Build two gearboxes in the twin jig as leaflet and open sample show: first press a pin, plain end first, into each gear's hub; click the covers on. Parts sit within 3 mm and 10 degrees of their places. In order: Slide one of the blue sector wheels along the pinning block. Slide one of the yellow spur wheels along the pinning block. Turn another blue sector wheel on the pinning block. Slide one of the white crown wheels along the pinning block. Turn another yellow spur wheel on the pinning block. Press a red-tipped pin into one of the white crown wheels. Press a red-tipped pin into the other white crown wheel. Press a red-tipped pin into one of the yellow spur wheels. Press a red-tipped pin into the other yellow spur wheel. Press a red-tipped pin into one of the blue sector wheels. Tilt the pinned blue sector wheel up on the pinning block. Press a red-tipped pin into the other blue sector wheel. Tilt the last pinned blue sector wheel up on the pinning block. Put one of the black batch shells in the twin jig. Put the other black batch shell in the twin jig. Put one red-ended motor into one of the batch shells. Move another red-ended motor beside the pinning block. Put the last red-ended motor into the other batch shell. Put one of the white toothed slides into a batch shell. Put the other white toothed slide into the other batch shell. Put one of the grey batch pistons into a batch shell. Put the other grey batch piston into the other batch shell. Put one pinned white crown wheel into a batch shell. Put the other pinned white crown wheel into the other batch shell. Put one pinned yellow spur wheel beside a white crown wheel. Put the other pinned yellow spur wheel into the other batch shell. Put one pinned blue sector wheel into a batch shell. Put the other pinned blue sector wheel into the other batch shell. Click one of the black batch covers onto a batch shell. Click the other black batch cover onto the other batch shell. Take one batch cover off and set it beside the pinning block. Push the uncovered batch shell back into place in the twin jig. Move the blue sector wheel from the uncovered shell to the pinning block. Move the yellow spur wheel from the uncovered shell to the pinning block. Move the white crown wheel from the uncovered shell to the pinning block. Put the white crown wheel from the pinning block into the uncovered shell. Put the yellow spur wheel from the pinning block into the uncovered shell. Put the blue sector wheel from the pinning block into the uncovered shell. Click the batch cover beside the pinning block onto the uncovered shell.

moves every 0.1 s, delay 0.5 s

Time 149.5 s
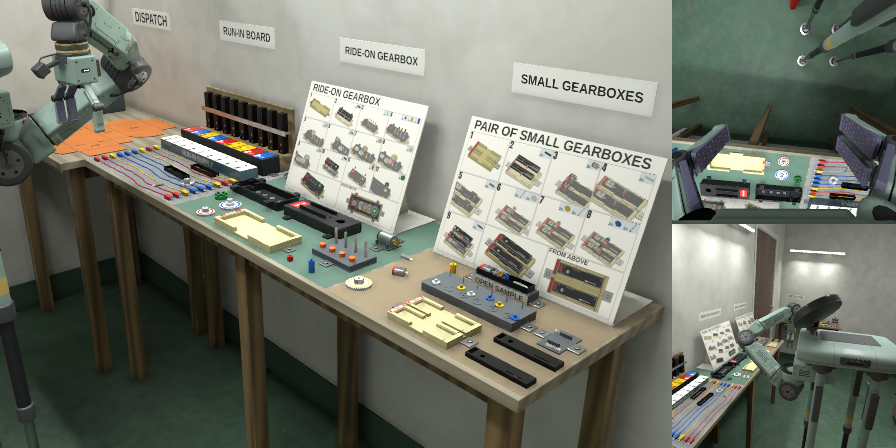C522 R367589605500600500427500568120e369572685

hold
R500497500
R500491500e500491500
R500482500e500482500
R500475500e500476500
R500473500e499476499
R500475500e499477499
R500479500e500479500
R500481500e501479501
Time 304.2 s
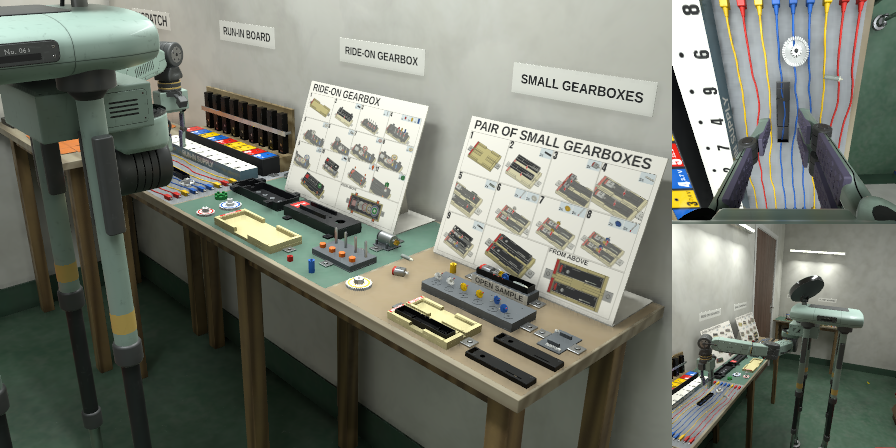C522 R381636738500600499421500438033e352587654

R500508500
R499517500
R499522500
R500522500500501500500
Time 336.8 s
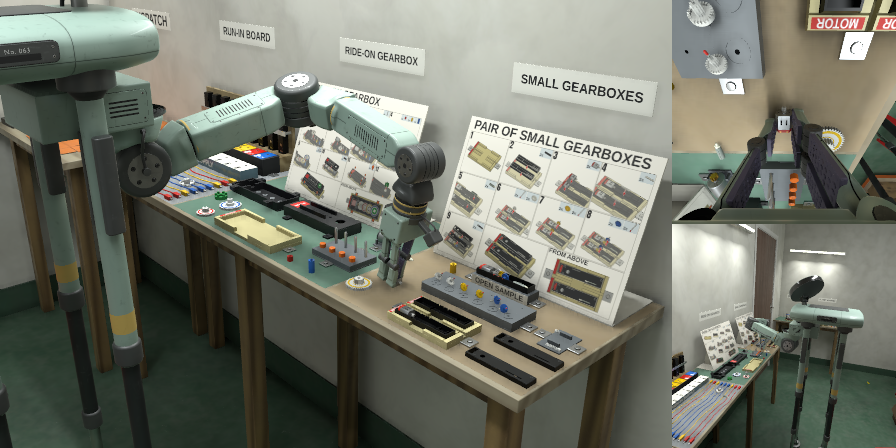C522 R526652562485597519424501435018e479578619

hold
R501491498499502501507
R503482497498505501500
R503482497496515501500
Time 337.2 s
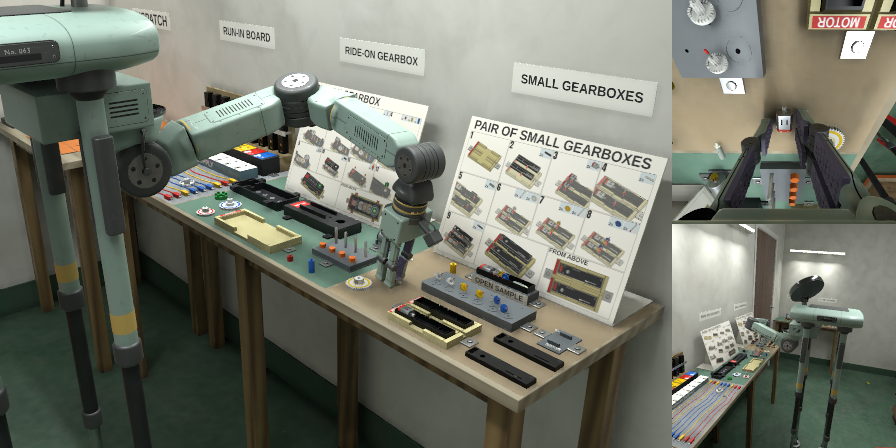C522 R526652562485597519424501435029e478578619

R502488499494525501500
R502490501492530502500
R502490502492531502500
R502490502493532501500
R502491502493532500500
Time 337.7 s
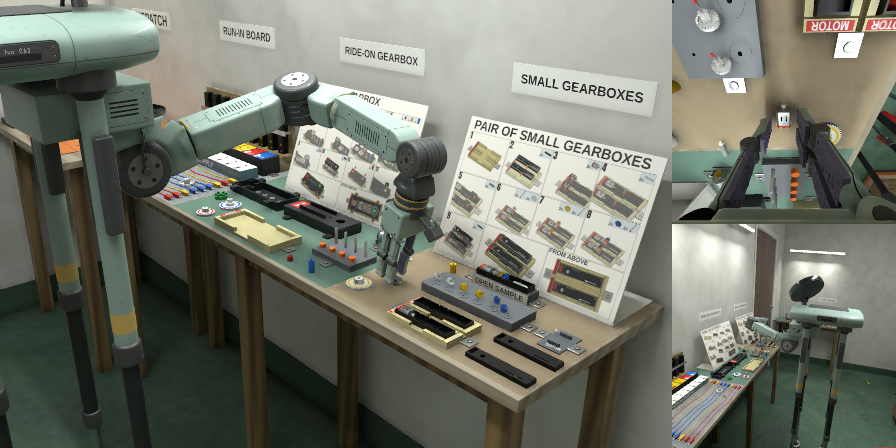C522 R527647561485597518420499440036e478577619

R503491503493532500500
R504491504494533500500
R504492504494533500500
R504494505495532499500
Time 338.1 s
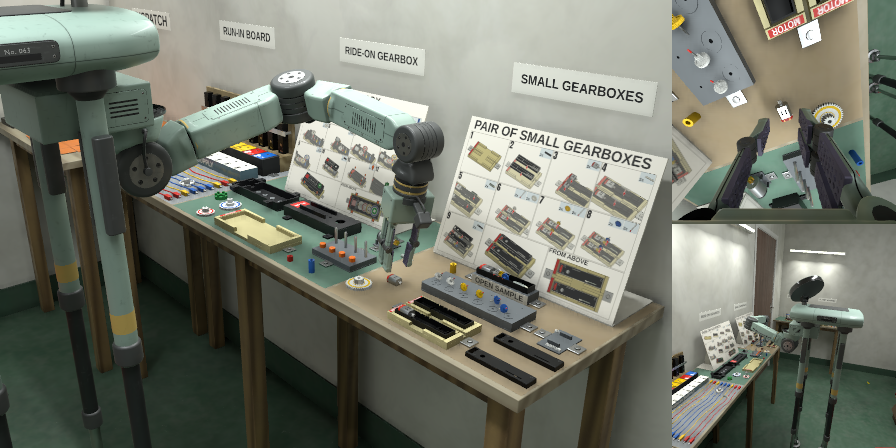C522 R528643562489599513403492479036e476578623

R505495507495532498500
R505497507495531498500
R504502505496527498500
R502508502498521498500
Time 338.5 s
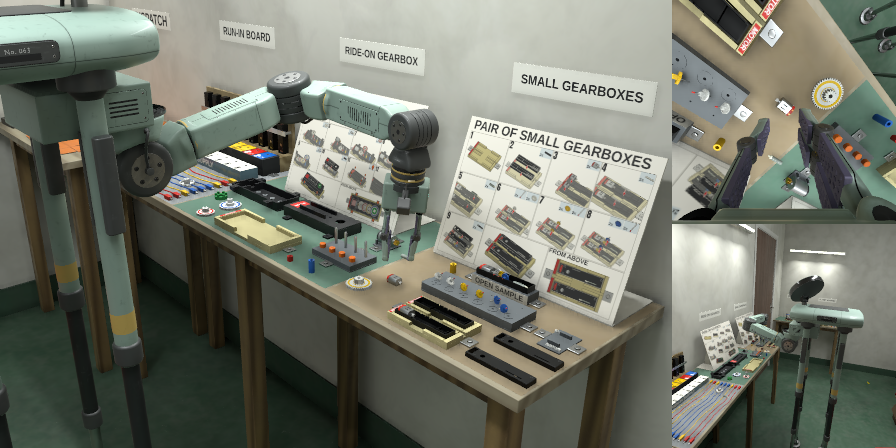C522 R529639563494600507404493526036e474579627

R501507500499512499500
hold
R500500500
hold
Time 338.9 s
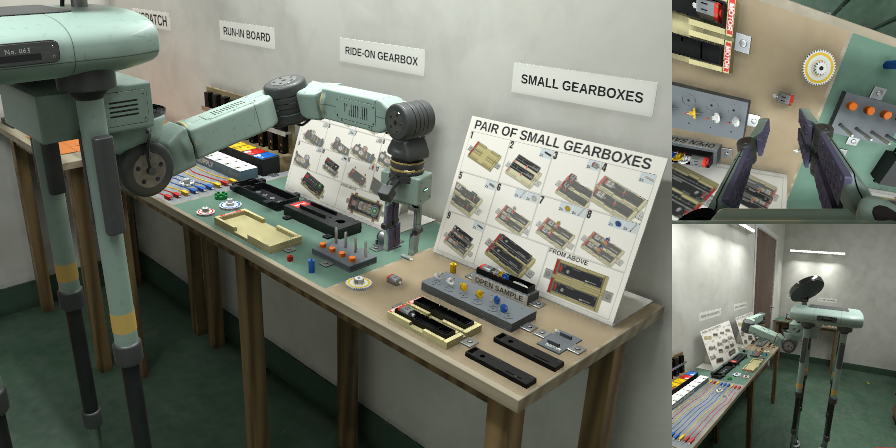C522 R531637565499600501425498566036e471583632

R499501499
R493507494
R487513489
R488517489
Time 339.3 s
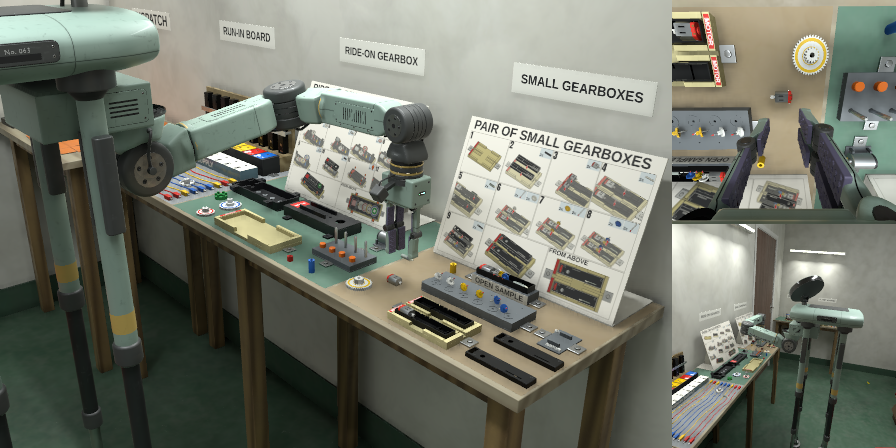C522 R532640566500600500436500577036e471584633

R493518493
R496516496
R499512499
R500509500
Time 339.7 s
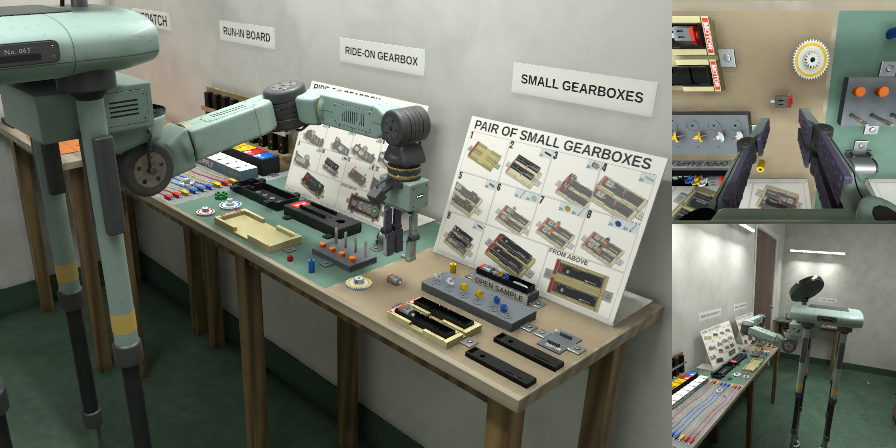C522 R529642563500600500436500577036e471585633

R500507500
R500503500
hold
hold
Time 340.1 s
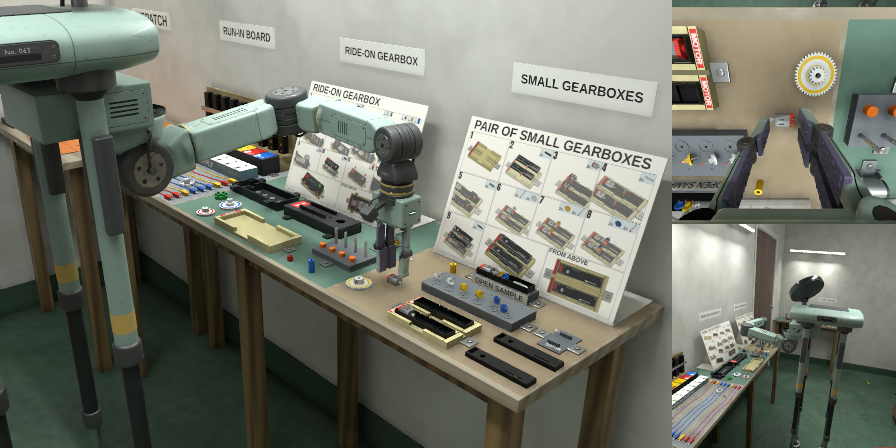C522 R527649561500600500436500577036e472588633

R500500500500499500479
hold
R500500500500500500500
hold
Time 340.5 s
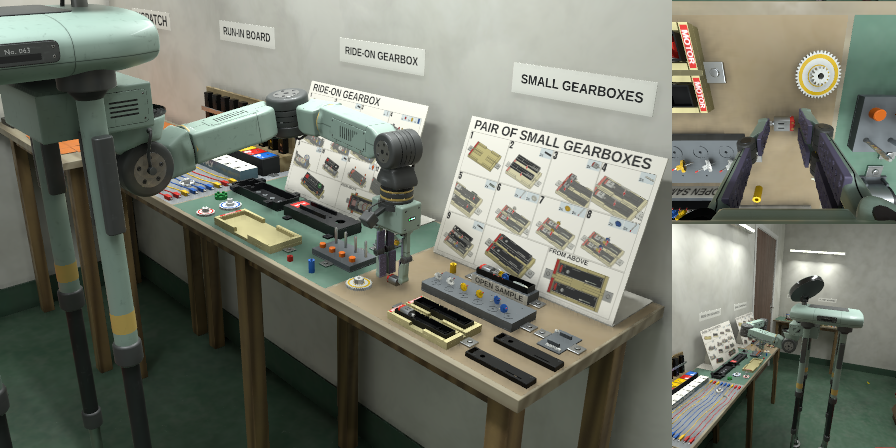C522 R527651561500600500436500577036e472589633

hold
hold
hold
hold
hold
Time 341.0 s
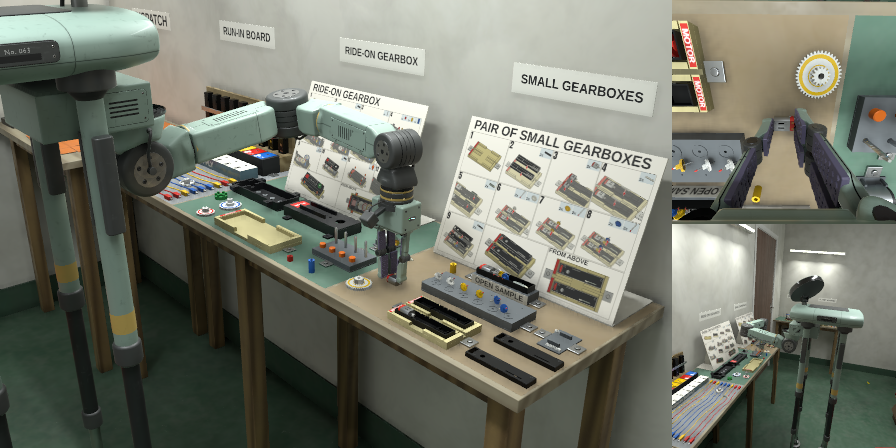C522 R527651561500600500435500576025e472589633

hold
R500488499
R502477496
R507472483501500501500
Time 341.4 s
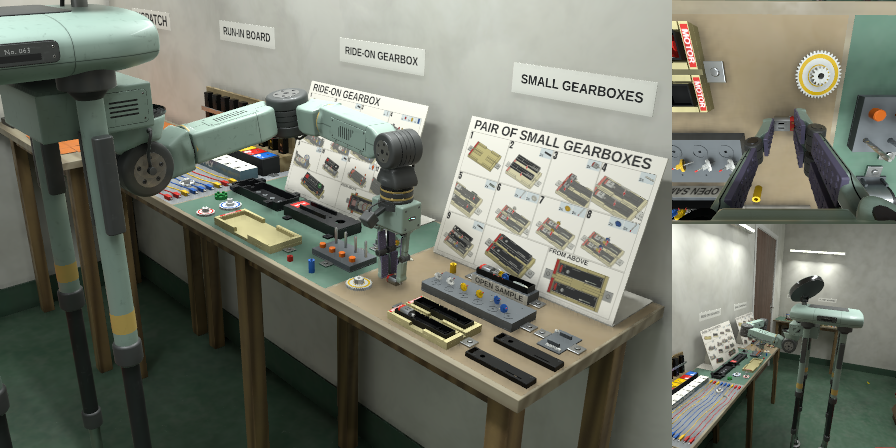C522 R527651561500600500435500576024e472589633

R513476468502501502500
R518485458503501502500
R520495454502501502500
R520501453502501501500
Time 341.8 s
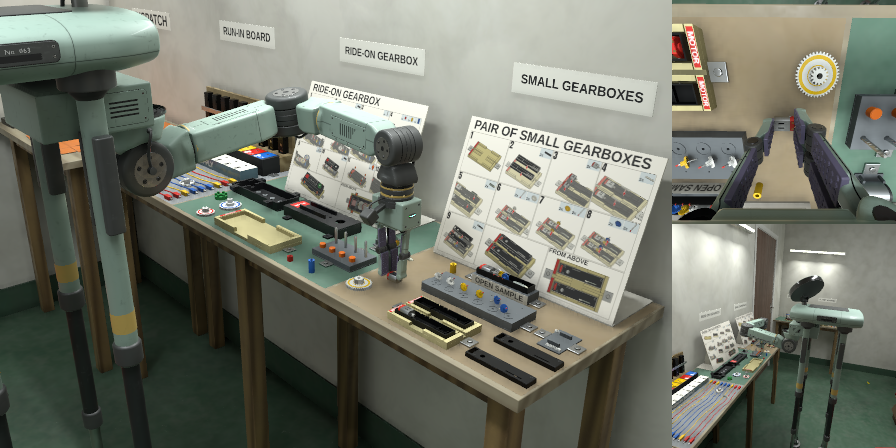C522 R527646561500600500435500576024e472586632

R518504457502501501500
R511511473
R505516487
R502512497
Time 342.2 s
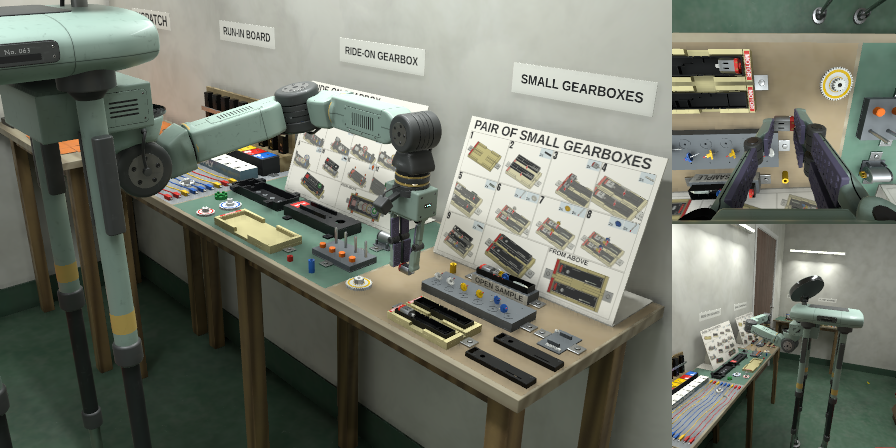C522 R534639545497600503436495577024e481583615

R501505500500500500500
hold
hold
hold
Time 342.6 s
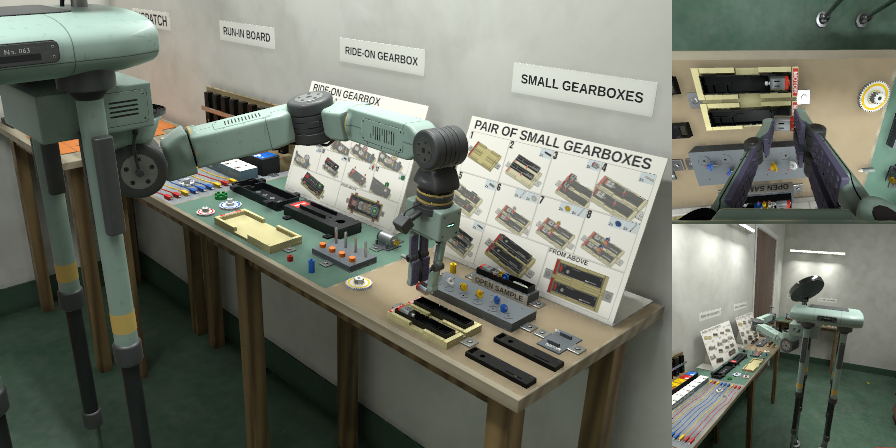C522 R539643533495600505437493577024e487585601

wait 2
R500502500
R500505500500500501500
R500507500
R500507500
R499506500
R499505500
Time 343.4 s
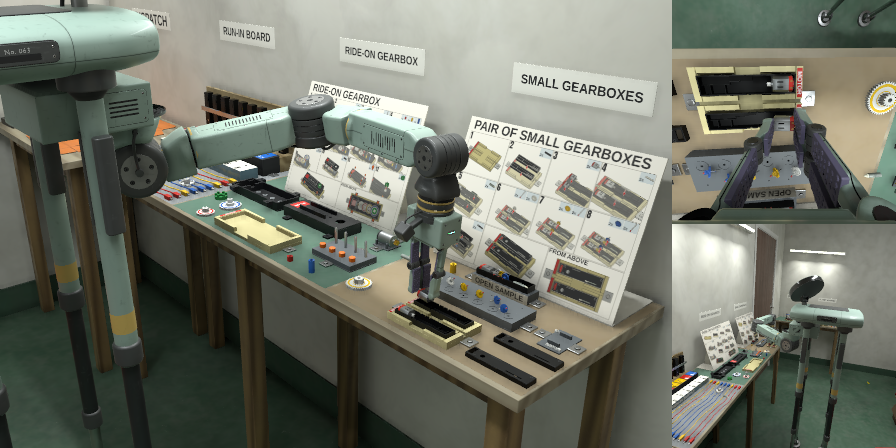C522 R539644533495600505437493577024e487586601

R500503500
hold
hold
R500504500498500499500
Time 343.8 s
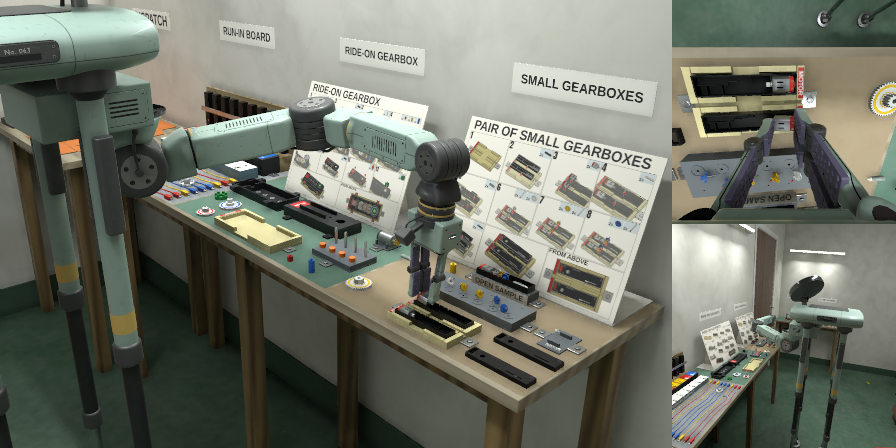C522 R539647533495600505437492577024e487587601

R499506501497500498500
R499508501496500497500
R499510501496500497500
hold
hold
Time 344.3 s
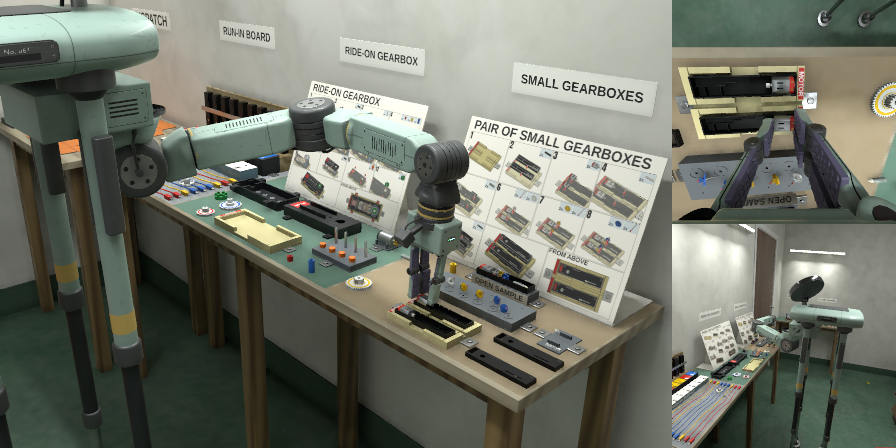C522 R539647533495600505437493577024e487587602

R500509500
hold
hold
R500512501
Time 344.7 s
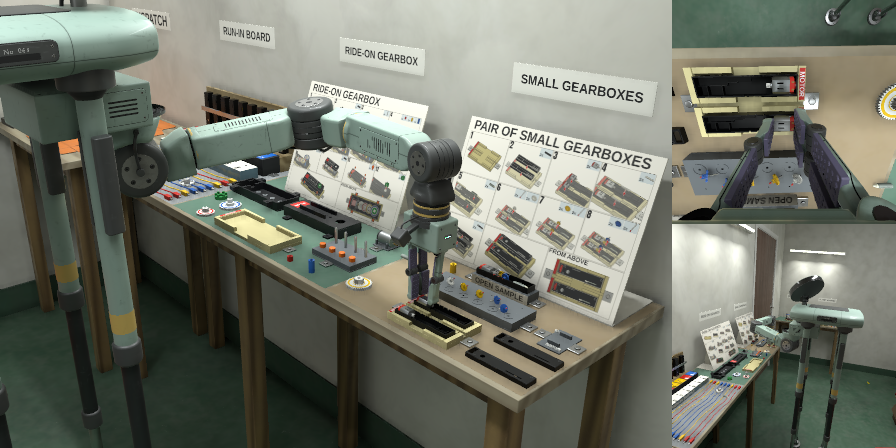C522 R539648533500600500437500578024e486588606

R500515501
R500514501
hold
hold
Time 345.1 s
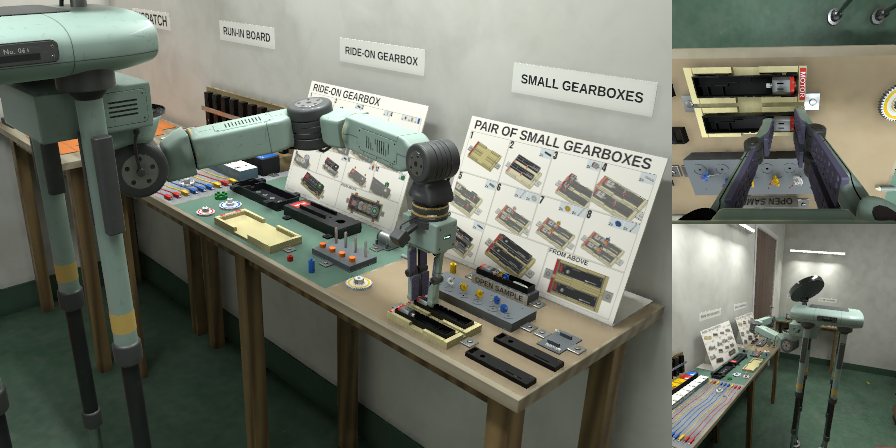C522 R539648533499600500437500577024e486588606

R500506501
R500500501500500501511
R500499501
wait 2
R500499499
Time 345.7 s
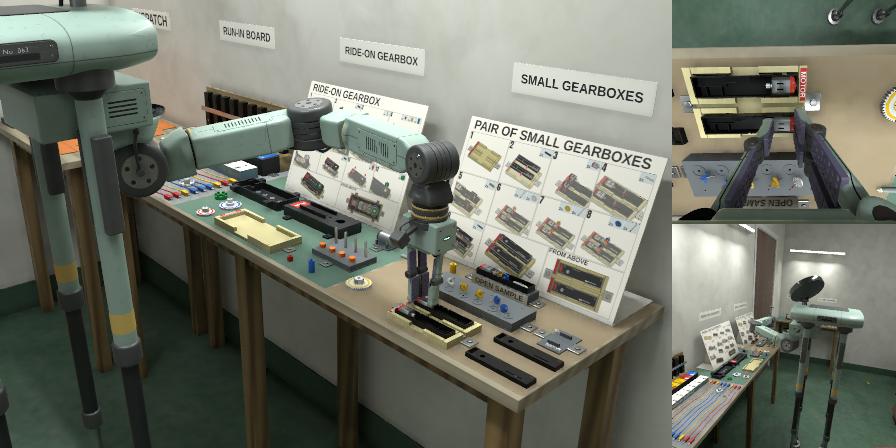C522 R539648533500600500437500578024e486589606

R500496500
R500492500
R500487500
R500485500
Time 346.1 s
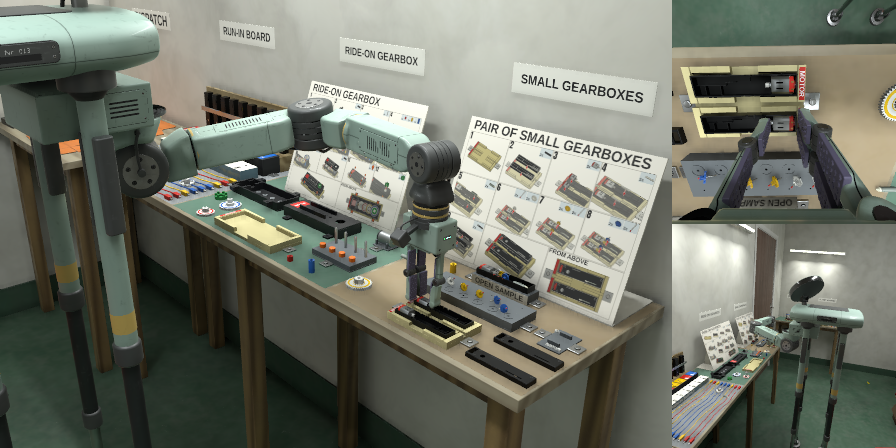C522 R539648533499600500437500578035e486588606

R500487500
R500490500
R500494500
hold
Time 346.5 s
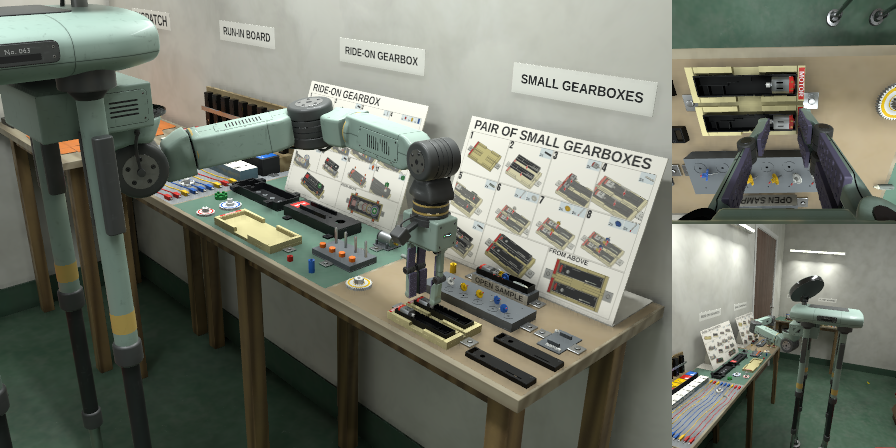C522 R539646533499600500437500578035e486587606

hold
hold
hold
R503493507500500500497
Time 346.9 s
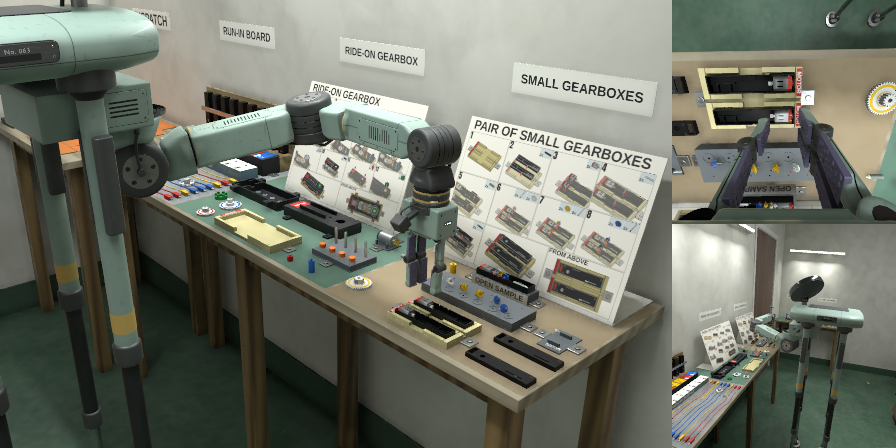C522 R539641533499600500437500577035e485585606

R507485516
R512477527500499499500
R514474534
R515473536
R514474535501499500500
R511480526
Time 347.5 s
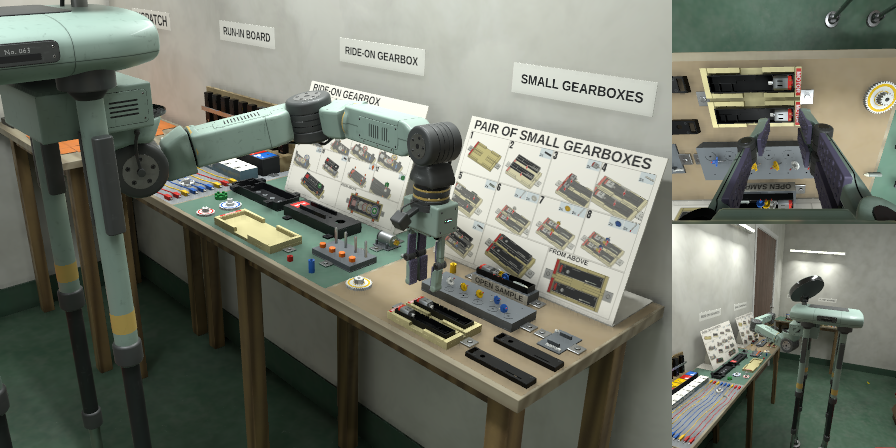C522 R540639535499600500437500578033e485583607

R507486518
R504493509
hold
hold
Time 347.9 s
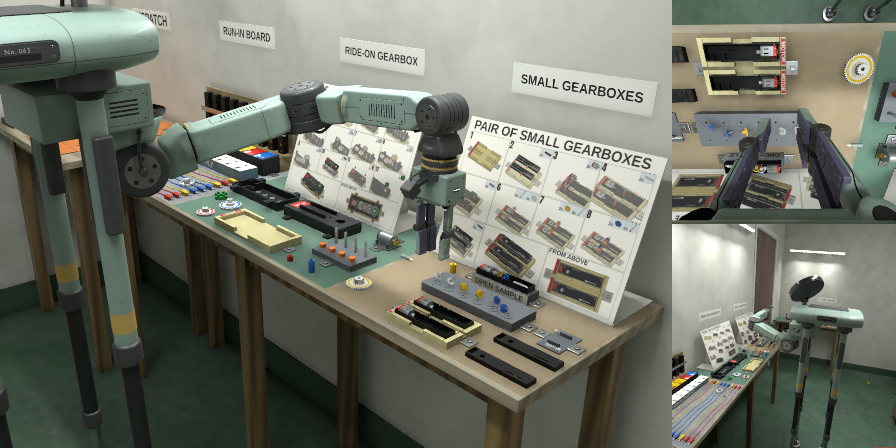C522 R545628549500600499436500577032e482579612

hold
B500499500
B499495500
B498490500
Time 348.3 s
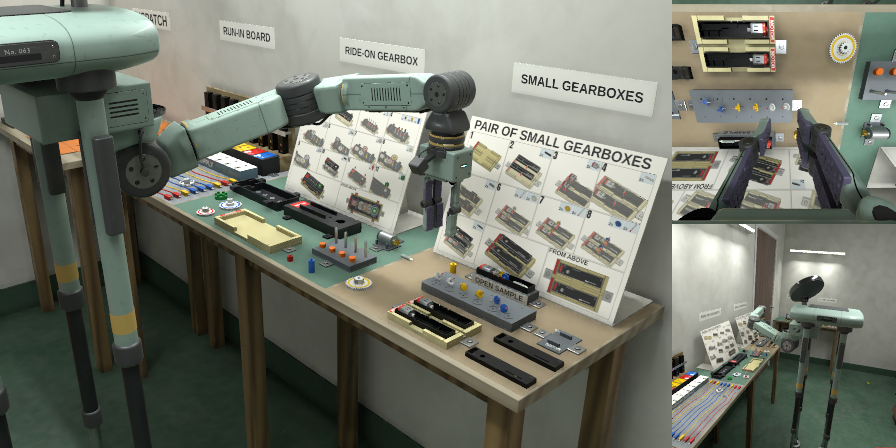C522 R548623555500600500436500576032e481577613

B497484500
B496478500
B494472500
B493468500
B493465499
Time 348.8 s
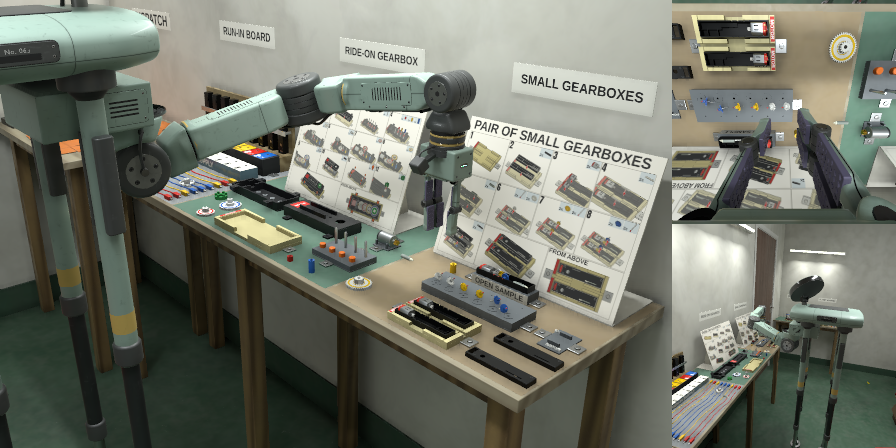C522 R548623554500600500436500576032e482577612

B492462499
B492459500
B491457500
B491456500
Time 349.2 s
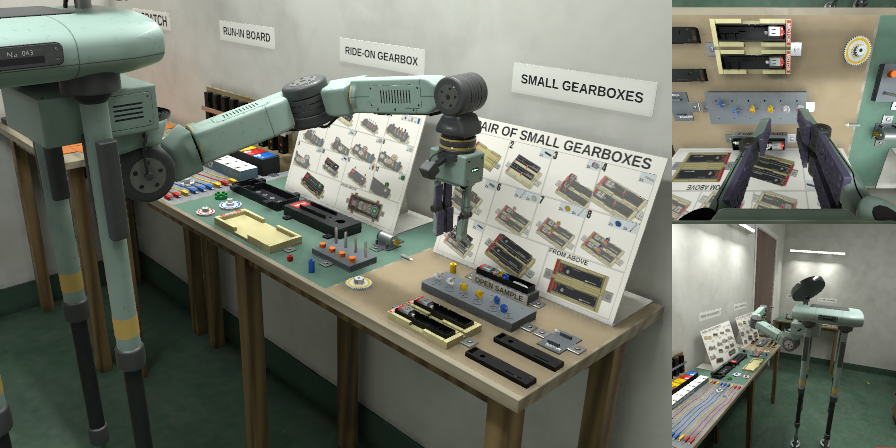C522 R553623545500600500436500576032e487577602

B491457499
B492457500
B492458500
B492460500
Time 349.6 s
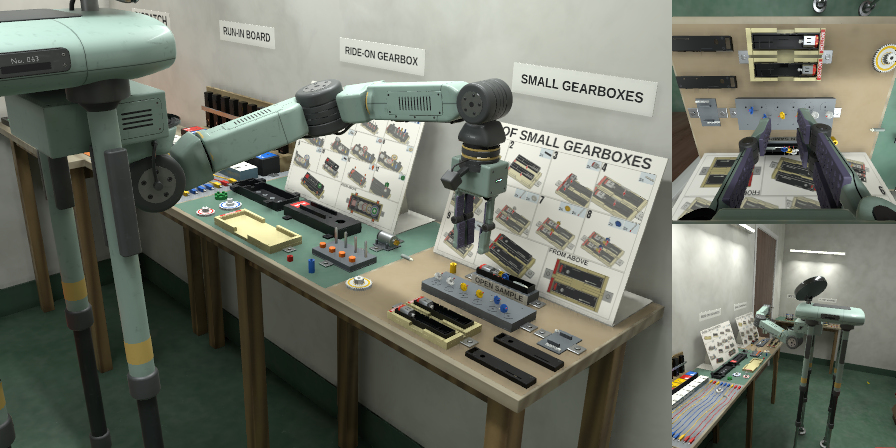C522 R561623531500600500436500577032e495577587

B492462499
B493466499
B494470500
B495474500
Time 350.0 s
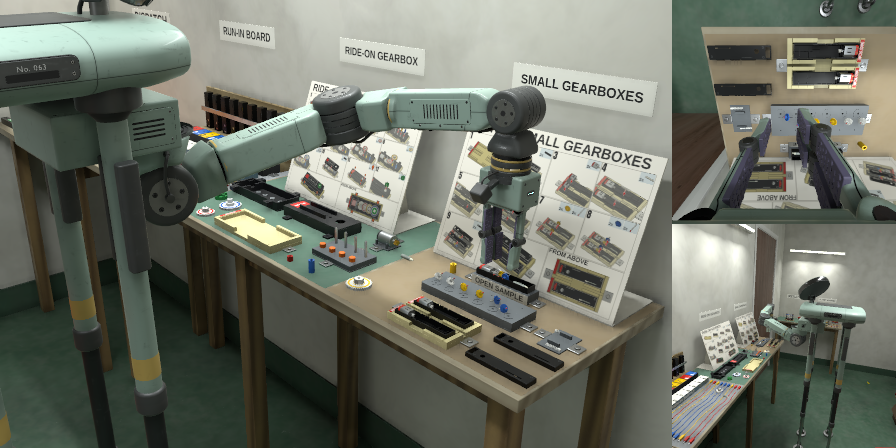C522 R571623514500600500436500577032e505577570

B496479500
B497485500
B498491500
hold
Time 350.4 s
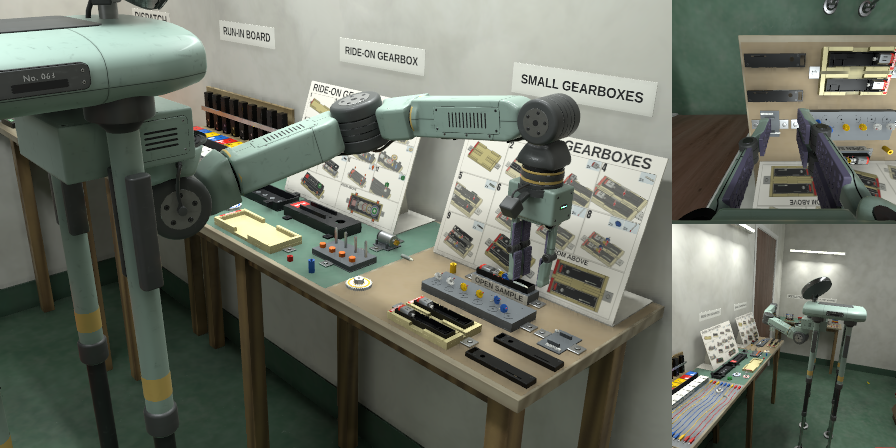C522 R578623500500600500436499577032e512577557

hold
hold
hold
hold
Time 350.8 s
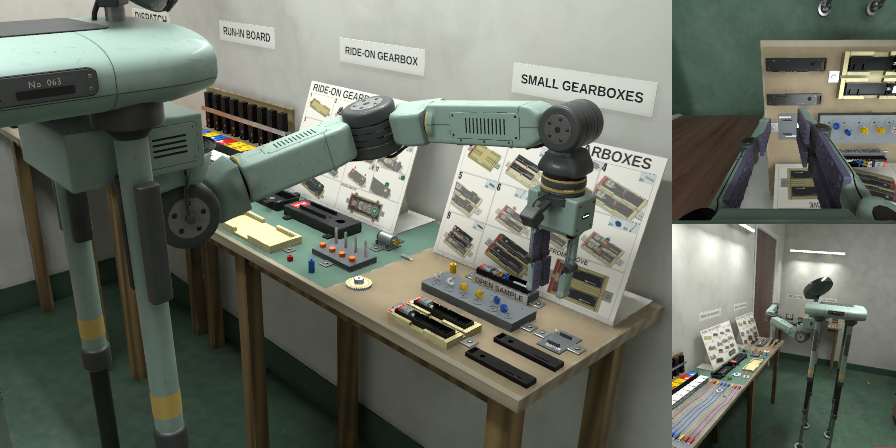C522 R582623493500600500436499577032e515577551

R503510503500500500504
R506521507
R510532510
R511536511
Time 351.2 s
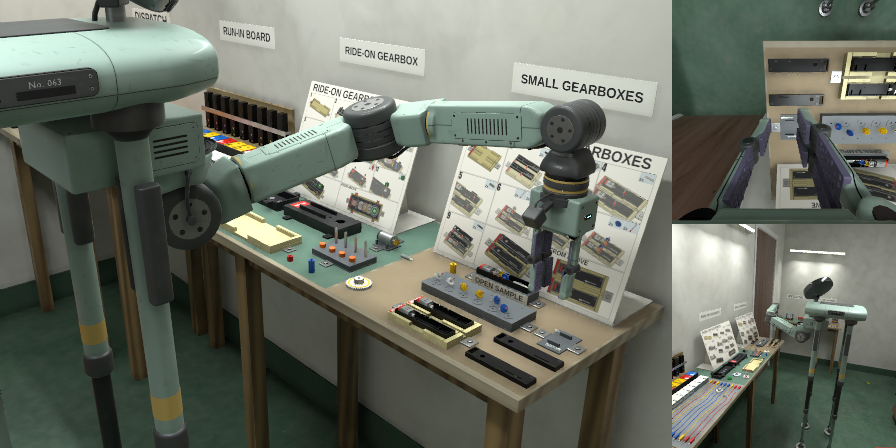C522 R582623493500600500436500577032e515577551

R508531508
R505523505
R502512502
hold
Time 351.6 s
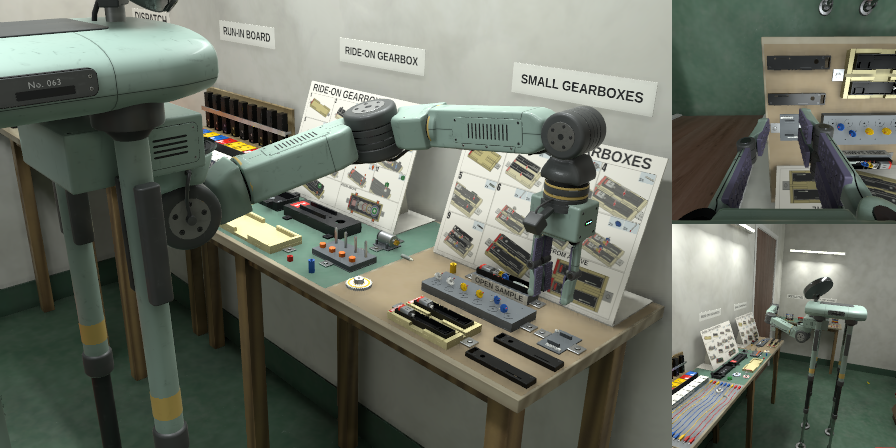C522 R584629494500600500436499577036e516581552

R500500500
hold
hold
hold
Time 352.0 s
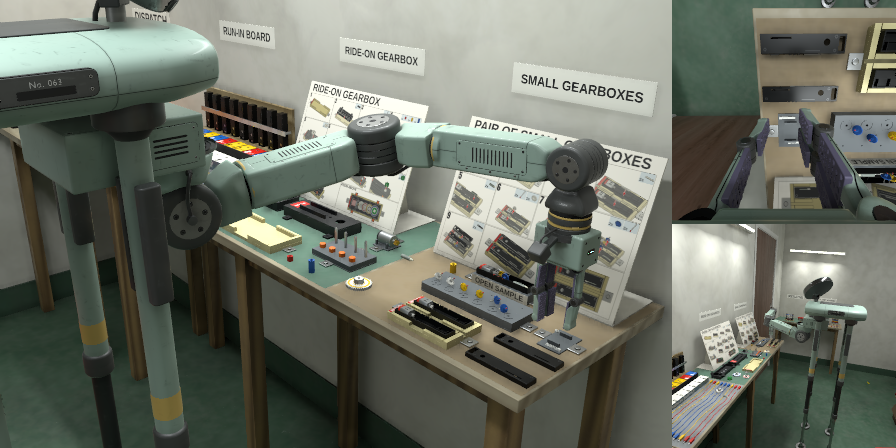C522 R587640497499600500436499577036e517586553

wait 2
R496508509504500503496
R492516517507500506500
R492521517507500506500
R494521511506500505500
R497517505
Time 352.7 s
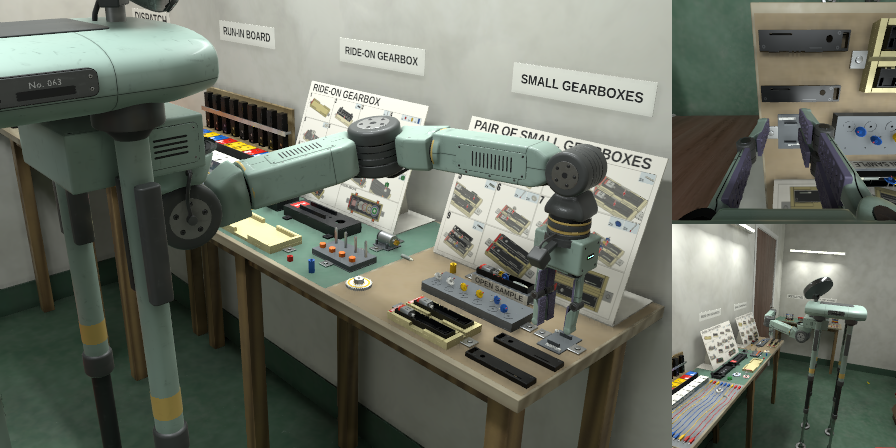C522 R587641497500600500436500577036e517586553

R499511501
R500505500
R500502500
R499501501
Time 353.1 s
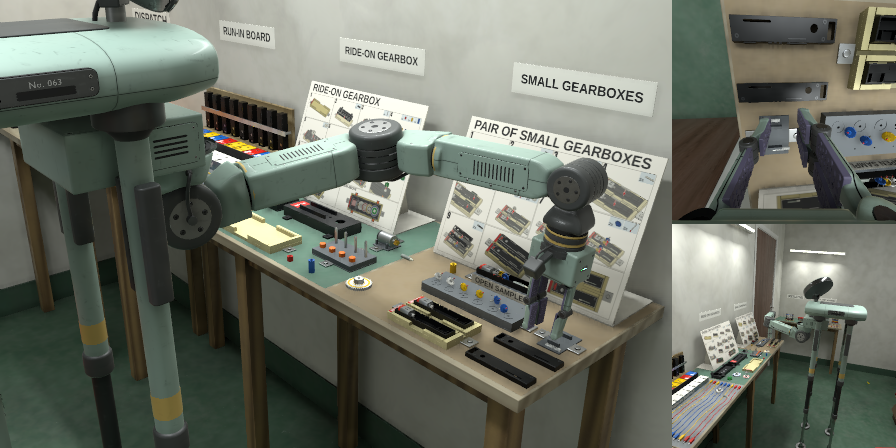C522 R584648503492599509436488576032e517588553

R498501503
R498501503
hold
R499501501
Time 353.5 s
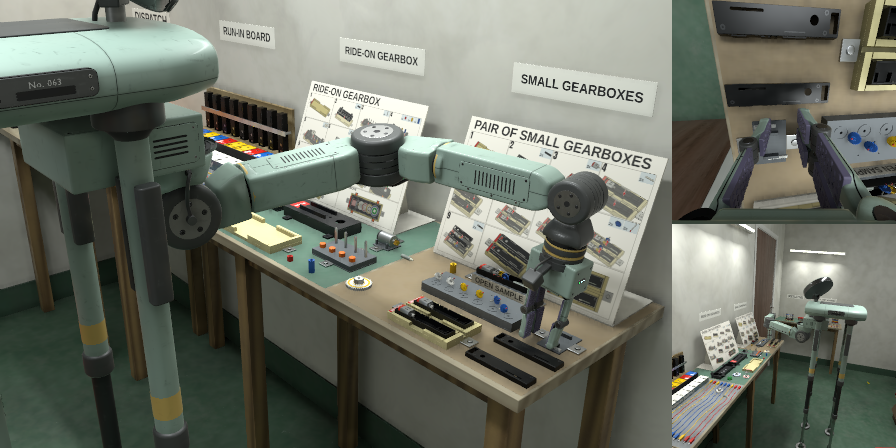C522 R584651504492599510436487576032e517589552

R500500501
R500497500
R500493500
hold
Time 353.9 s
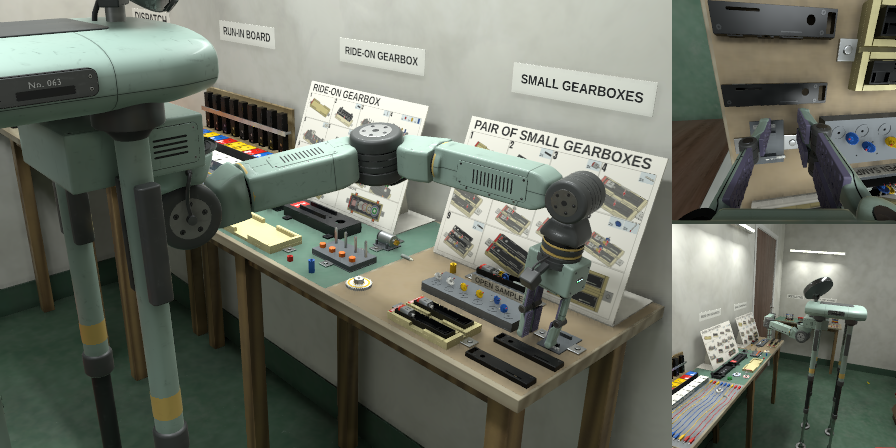C522 R583651504492599510436487576032e517589554

R500497500
hold
hold
R501492499500500500504
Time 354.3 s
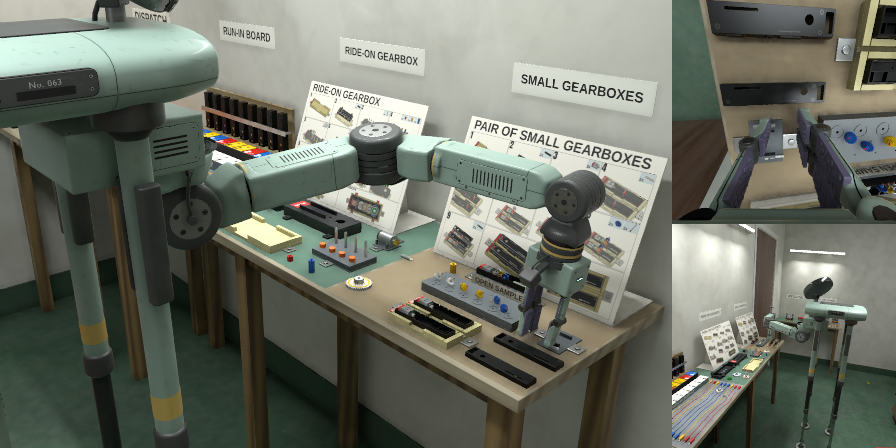C522 R583650505492599510436487576032e517589554

R502484497499500499500
R503478490495500496500
R503479485492500494500
R503487487493501494500
R502499491496501496500
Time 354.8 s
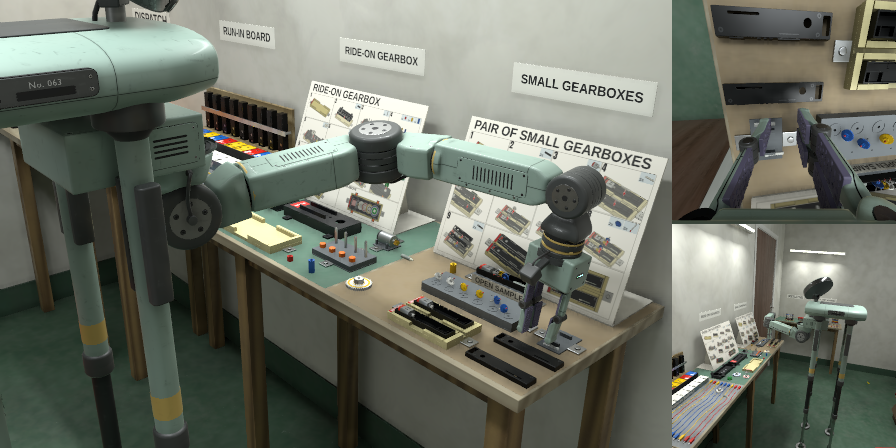C522 R583648504491599510436487576032e517588553

R501503496497500498500
hold
hold
hold
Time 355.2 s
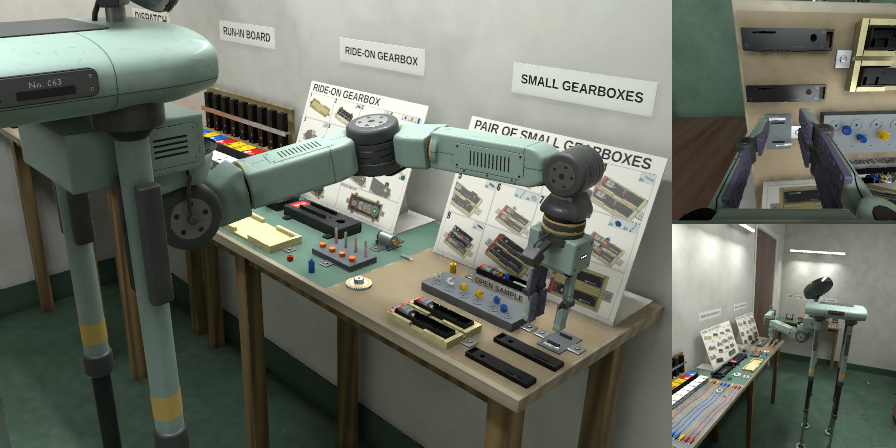C522 R585640500498600502436497577036e516585555

hold
hold
hold
R503508502501500500496
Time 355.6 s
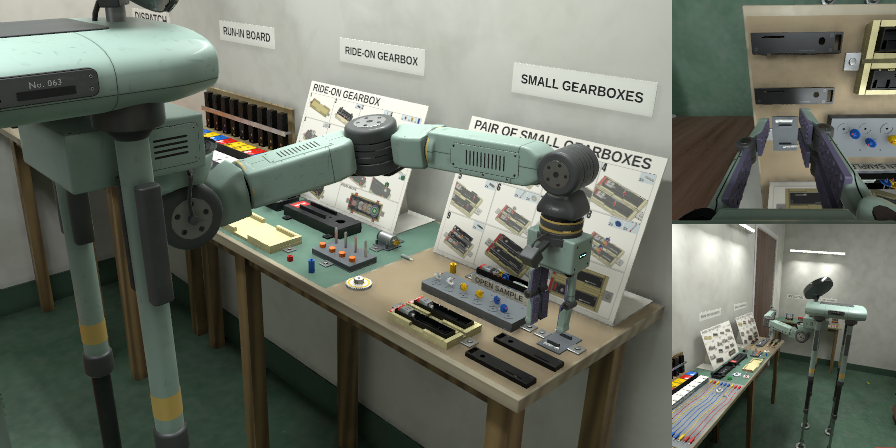C522 R585641499500600500436500577036e515586556

R505515503501499500500
R504520503
R502519502
R501516501
R501512500
R500509500
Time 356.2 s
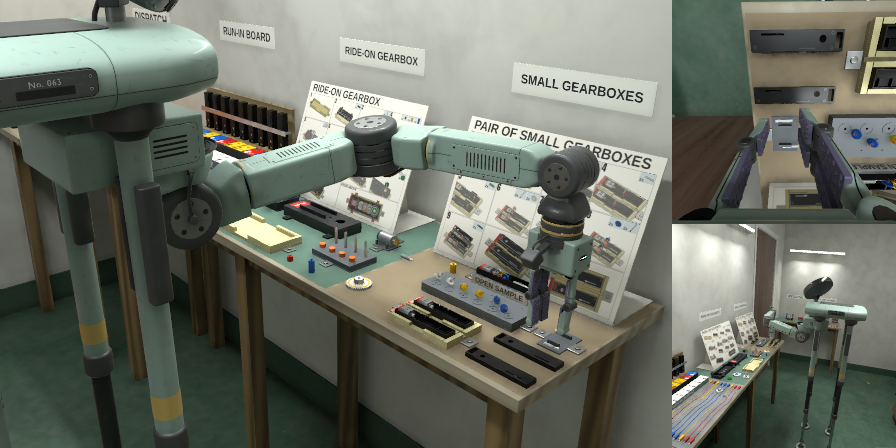C522 R586644499500600501436500577032e516587556

R500507500
hold
R500501500
hold
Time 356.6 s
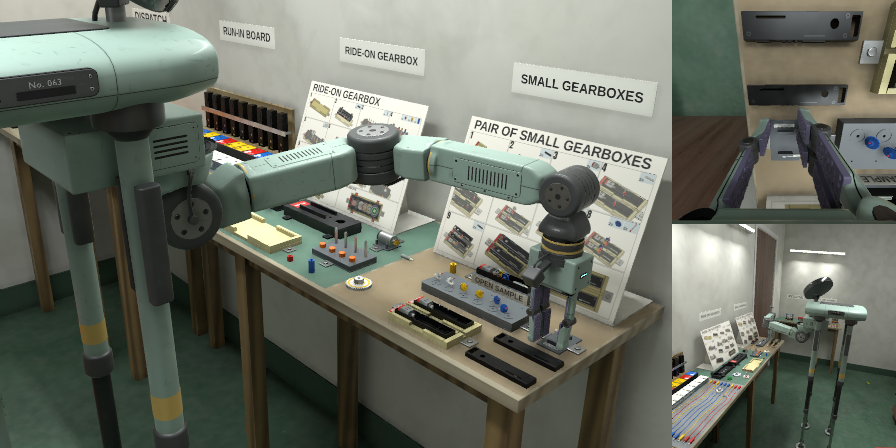C522 R587651500500600501436500577032e516591556

hold
R500501500499499500491
hold
hold
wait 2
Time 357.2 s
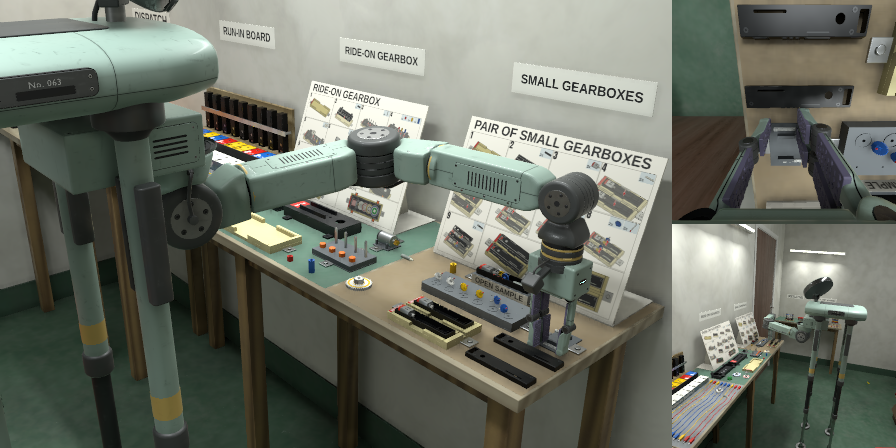C522 R586652500500600501436500577032e516591556

hold
R500501500500501500495
hold
R500501500500500500500
